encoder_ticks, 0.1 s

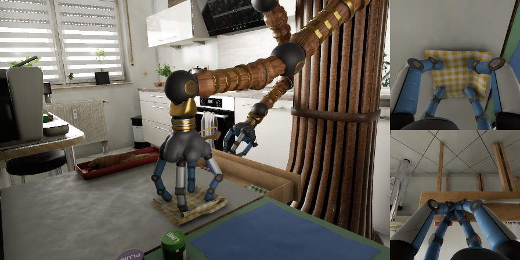R joints -7 -51 1 116 -16 -16 -24, 343 -241 705, 76 0 -64, 46 71 54, 4, tips 0 -12 178, 13 0 178, 0 11 178, -13 0 178. L joints -30 46 42 50 -29 -87 -47, 814 92 780, 0 0 -100, -71 71 0, 85, tips 0 52 179, 51 0 179, 0 -53 179, -53 -1 179. Torso joints 434. Base. Camera 1173 630 1100, -58 -79 -22, -80 60 -5
1964,1470,2061,3369,1861,1870,1775,4,0,-12,178,13,0,178,0,11,178,-13,0,178,1710,2570,2531,2620,1716,1057,1518,85,0,52,179,51,0,179,0,-53,179,-53,-1,179,434,0,0,2048

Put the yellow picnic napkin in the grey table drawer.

1964,1470,2061,3369,1861,1869,1774,0,0,-11,177,10,0,177,0,9,176,-10,0,177,1689,2546,2537,2663,1727,1035,1515,84,0,52,179,52,0,179,0,-52,179,-53,0,180,434,0,0,2048
